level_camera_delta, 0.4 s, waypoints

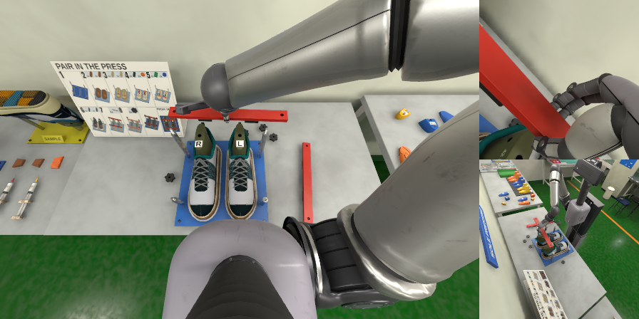R -35 361 305, 0 100 1, 4 -1 100, 27, tips 13 19 104, 20 58 106, 5 58 105, -8 36 47. Base. Head 0 66. Camera 1442, 0 91 41, 100 0 0

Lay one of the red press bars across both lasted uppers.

R466536486500495500485t502523493i499487496m500490496r500500500 B500500500 E500500
